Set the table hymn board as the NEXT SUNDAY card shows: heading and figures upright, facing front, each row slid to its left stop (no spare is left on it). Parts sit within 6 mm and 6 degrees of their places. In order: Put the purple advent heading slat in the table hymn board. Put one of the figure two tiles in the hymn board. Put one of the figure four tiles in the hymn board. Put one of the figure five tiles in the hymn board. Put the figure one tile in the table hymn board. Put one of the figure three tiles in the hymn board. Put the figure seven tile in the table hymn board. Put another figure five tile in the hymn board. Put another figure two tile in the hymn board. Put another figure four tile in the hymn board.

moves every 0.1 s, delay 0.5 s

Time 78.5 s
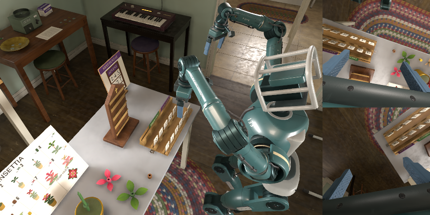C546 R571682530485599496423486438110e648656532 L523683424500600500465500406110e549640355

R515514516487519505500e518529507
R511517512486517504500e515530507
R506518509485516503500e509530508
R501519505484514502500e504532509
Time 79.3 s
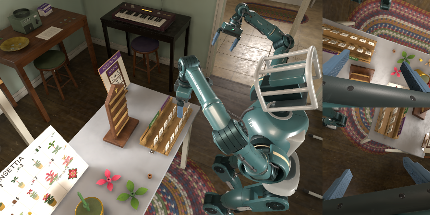C546 R585691545463590477408462502110e667680538 L523683424500600500465500406110e549640355

R480512488487506498500e483522508
R479508485489505497500e480518508
R477506482490504496500e477514507 Le500499501
R476503480491502496500e476510507
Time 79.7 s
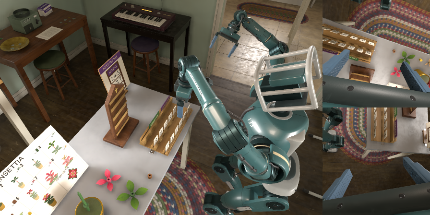C546 R582698545457583465410464524110e666691541 L523683424500600500465500406110e549640355

R475500478492502495500e474506506 Le500500500
R477500479494502494500e477502506
R481498481496502495500e479498503 Le500500500
R483497482497502495500e481496502 Le500501500
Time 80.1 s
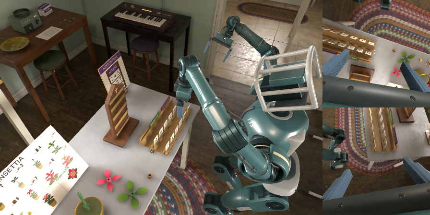C546 R572703538457577452411474538110e657702546 L523683424500600500465500406110e550640355

R484496483498503495500e481494501
R485496484499503495500e483492501 Le499499499
R487496485499502495500e484491500
R489496486500502495500e486489499
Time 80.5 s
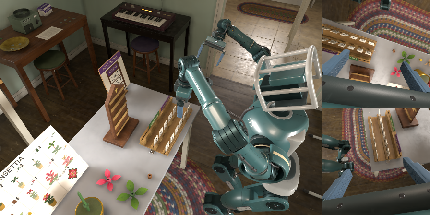C546 R563703529462575447411485542110e648703548 L523683424500600500465500406110e550640354

R490496488501503496500e489490499
R492495490501503497500e491491499
R493496491501502497500e491491499
R495497492501502497500e493492499
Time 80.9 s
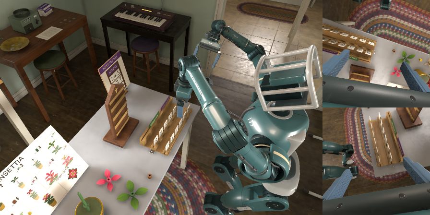C546 R556701521466578446412494546110e637700548 L523683424500600500465500406110e549640354

R496498494501502498500e495493499
R497499496501501499500
R498499498
R499499499500500499500
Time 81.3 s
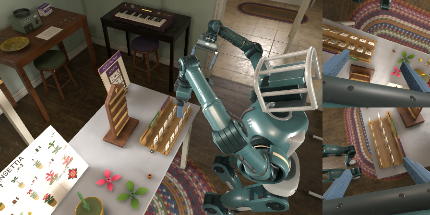C546 R552699516469580449413498550110e633695548 L523683424499600500465500406110e550641355

hold
hold
hold
B503501501
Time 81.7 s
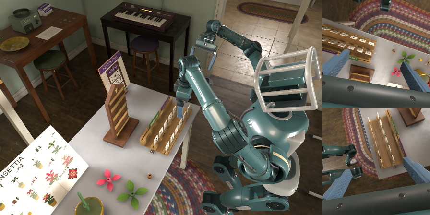C546 R551698514470582451414500551110e631693548 L523683424500600500465500406110e550641355

B514504505
B528508510
B541513514
B549515517
B550515518
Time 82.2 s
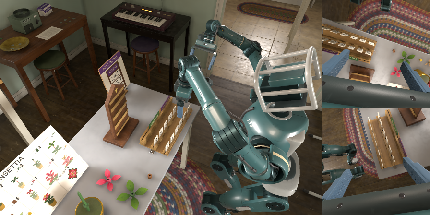C546 R550698514471582451414500551110e630693548 L523683424499600500465500406110e549641355

B544514516
B533511512
B519506507
hold
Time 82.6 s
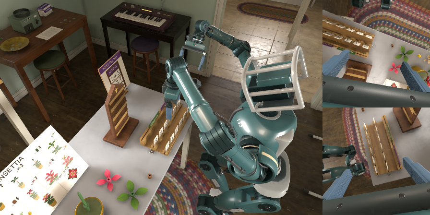C546 R533698512472582450413500549110e616693548 L509683422499600500468500405110e540641353

hold
hold
hold
hold
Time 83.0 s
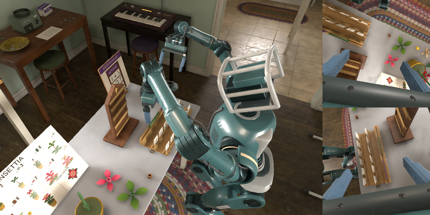C546 R509699509475582449410501544110e588693549 L489684417500600500473500404110e522641350

hold
hold
R500511501500500500460
R499524502500500500460
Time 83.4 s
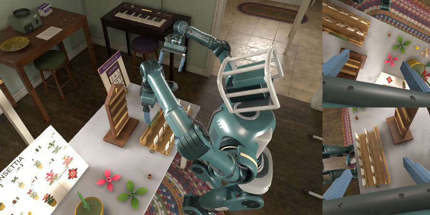C546 R510698509475582449410500544110e587693549 L490683417500600500473500404110e521641350

R499538504500500500460
R499547504500500500460
R499552504500500500460
R499553505501500500460
R499554505501500500460
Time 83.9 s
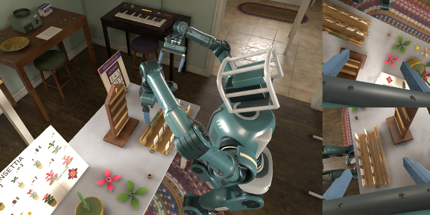C546 R509700509475582449410500544110e587694549 L489683417500600500473500404110e521641350

R499553504500500501460
R499552504500500500464
R499550504
R499540502
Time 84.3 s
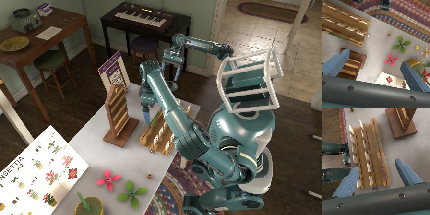C546 R509720511475582448410500544074e593700550 L489683417500600500473500404110e521641350

R500529501e500503500
R500515501e500500500
Re500499500
hold
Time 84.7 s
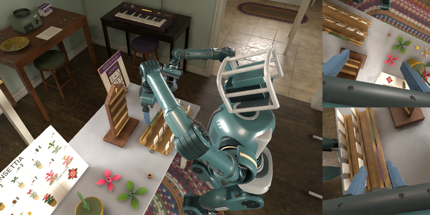C546 R508746512475582448410500544033e597706550 L489683417500600500473500404110e521641350

hold
R499510498
R498518497
R499518499
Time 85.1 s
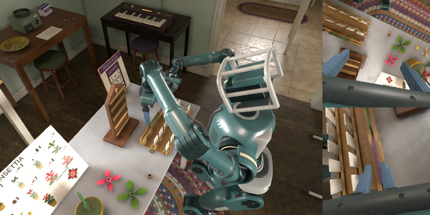C546 R508757513475582448410500544020e597707550 L489683417499600500473500404110e521641350

R499512500
R500506500
R500502500
hold
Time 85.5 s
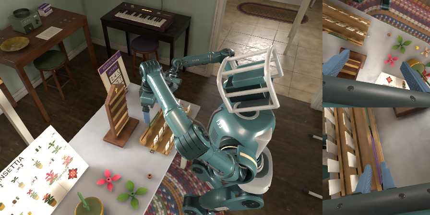C546 R508758513475582448410500544020e597707550 L489683417499600500473500404110e521641350

R500500500500499500480
hold
hold
hold
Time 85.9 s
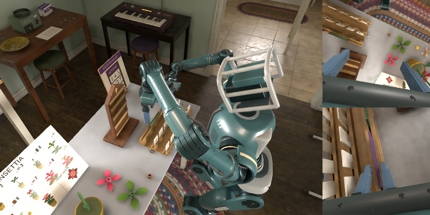C546 R508764512475582448410500544020e596709550 L489683417500600500473500404110e521641350

hold
hold
R500498500
R500488500
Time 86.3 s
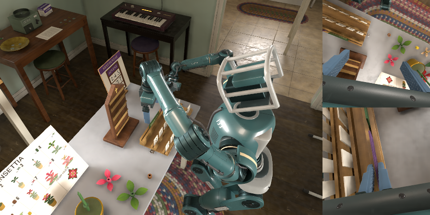C546 R508764512475582448410500543003e596709550 L489683417500600500473500404110e521641350

R499476499
R495463498
R488455498
R476456496499499500500
R465460493499498501500e462490496 Le500501500
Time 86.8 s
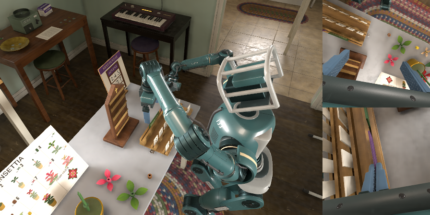C546 R508763512475582448410500543002e596708550 L489683417500600500473500404110e521641350

R460464492499498501500
R459465493499498501500
R458466492497498501500
R457466492494499503500
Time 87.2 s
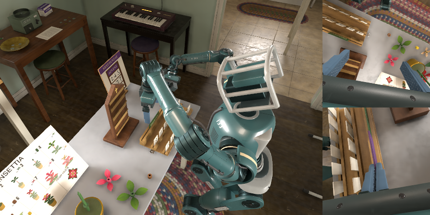C546 R504746512475582448410500543002e590706550 L490683417499600500473500404110e521641350

R458465491490500505500
R460466491487500506500
R467472493488500506500
R476481495491501505500
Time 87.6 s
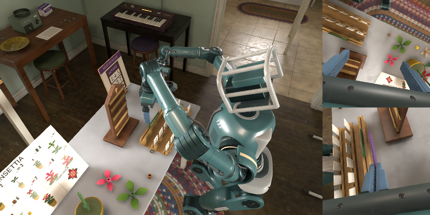C546 R488732509476581446408500540002e575702547 L489683417499600500473500404110e521641350

R487490498
R496497500499500501500
hold
hold
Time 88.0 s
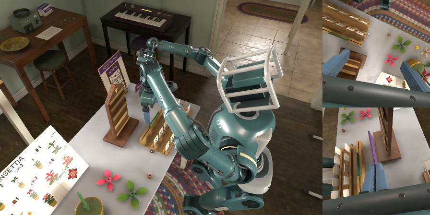C546 R468715504473569433408501539002e554698537 L489683417499600500473500404110e521641350

hold
hold
R501501501
hold
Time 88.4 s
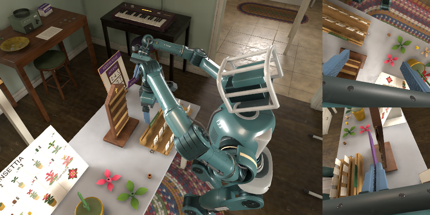C546 R463711503470564430408500539002e552698535 L489683417499600500473500404110e521641350

hold
hold
R497497500506500497500
R495495500511501494500
R495496499514501493500
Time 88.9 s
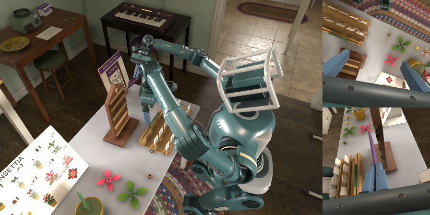C546 R463712504470564430408500539002e552698535 L489683417500600500473500404110e521641350

R496499498514500494500
R496500497509500496500
R495500497505500498500
R494500497
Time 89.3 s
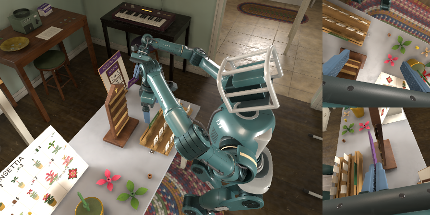C546 R462711504473571435408501540002e549694533 L489683417500600500473500404110e521641350

R494500496
R495500494
R495500493
R495500492
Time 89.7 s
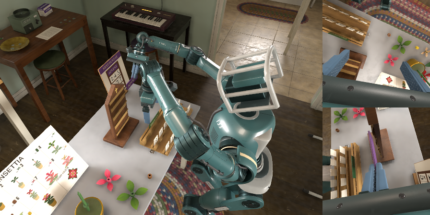C546 R460710503478582447408501540002e544689527 L489683417500600500473500404110e521641350

R495500491
R494501490
R494501489
R492501484
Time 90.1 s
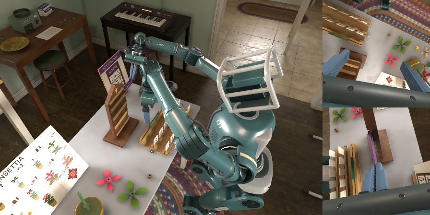C546 R458710500478582447408501539002e542689525 L490683417499600500473500404110e521641350

R490503481
R490504481
R491506481
R490509481
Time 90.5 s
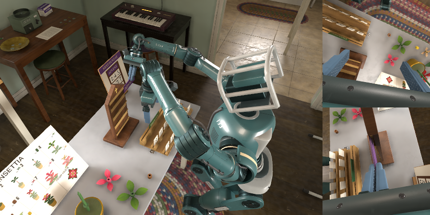C546 R457710498478582447408500539002e540688523 L490683418499600500473500404110e521641350

R491509483
R493508486
R495507490
R496508492
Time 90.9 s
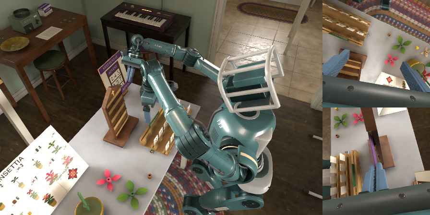C546 R455708493477581446408500540003e539688521 L490683418499600500473500404110e521641350

R496508494502500499517
R497507495
hold
hold
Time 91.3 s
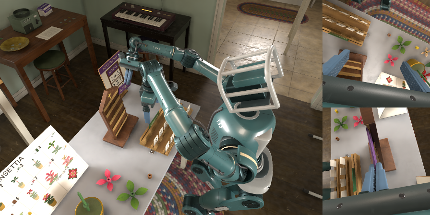C546 R453709488477581446408500540003e537688519 L490683417499600500473500404110e521641350

R501499501
R504501509
R508502519
R509502525
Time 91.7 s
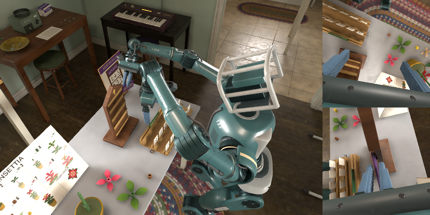C546 R452711486478582447408500540020e536688518 L489683417500600500473500404110e521641350

R509502525
R507502522
R504501518
R500501512
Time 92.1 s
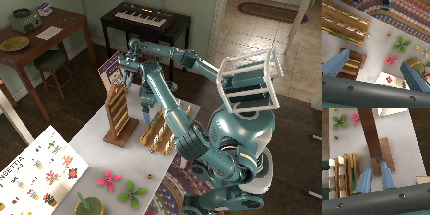C546 R454711491477582448408500540020e538689520 L489683417500600500473500404110e521641350

R498501506
R498501501499500500500
R497500497497500501500
R496501492494500502500
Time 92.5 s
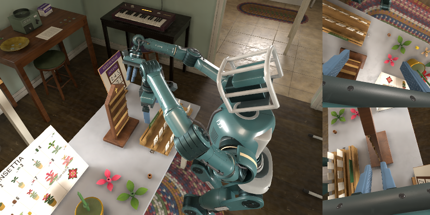C546 R456712500477582447408500540020e541689524 L489683417500600500473500404110e521641350

R494501487492500503500
R492501482490500505500
R491501479488500506500e502511505
R490501479486500506500
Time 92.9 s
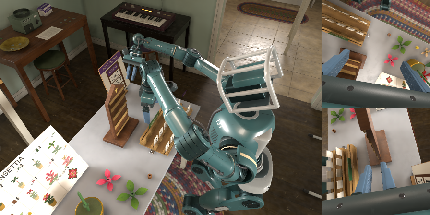C546 R455712501477581446408500540020e540690523 L489683417500600500473500404110e521641350

R491501479485500506500
R492501481485500507500
R492501484485501507500
R492501484485501506500
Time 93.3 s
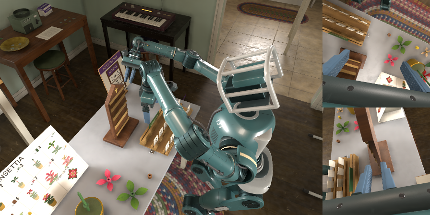C546 R452712494472570434408500539020e540694524 L489683417500600500473500404110e521641350

R492501484486500506500
R494500486491500505500
R496500491495500502500
R498500496
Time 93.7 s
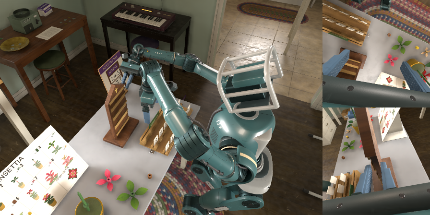C546 R449713485466550420408500540020e541702526 L489683417500600500473500404110e521641350

R499501499499500500500
R500500500
hold
hold
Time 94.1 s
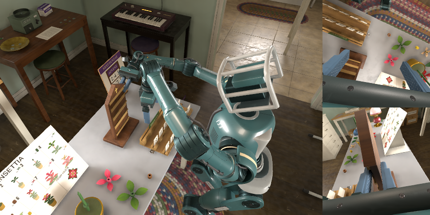C546 R446713479463535414408501540020e540708525 L489683417500600500473500404110e521641350

hold
R502500505504500499500
R505499510507500497500
R507498517511500495500
R510499522515500494500
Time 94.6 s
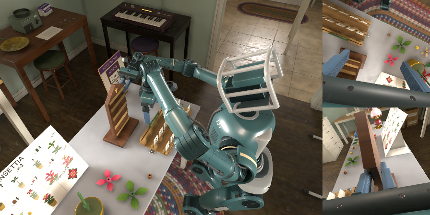C546 R446713479463534414408501540020e540709525 L489683417500600500473500404110e521641350

R514502521516500493500
R518507517516500493500
R527517505516500493500
R536527493514500494500
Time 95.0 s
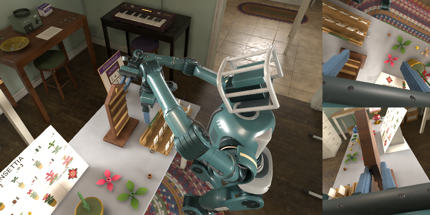C546 R447713482464542416408501540020e540707525 L489683417500600500473500404110e521641350

R539529484511500495500
R538527478507500497500
R537526474504500498500e526504517
R537525472503501498500
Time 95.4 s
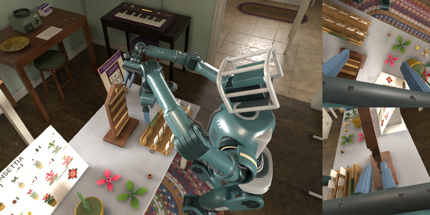C546 R454715490469564430408500540020e543699528 L489683417500600500473500404110e521641350

R536524471503501498500
R535527472503500498500
R534528473503500498500
R533530474503501498500
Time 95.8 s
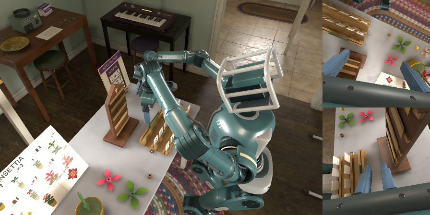C546 R473729481473576441409500541020e558701539 L489683417500600500473500404110e521641350

R532531475503501498500
R529532478502501498500
R519529486
R509524493501500499500e498504499
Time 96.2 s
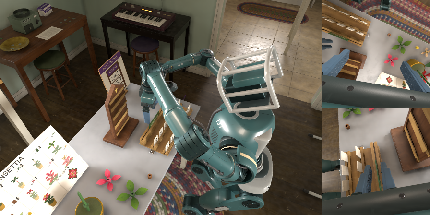C546 R489740469474579445409500542020e565703543 L489683417500600500473500404110e521641350

R502513498
R500503499
hold
R500500500
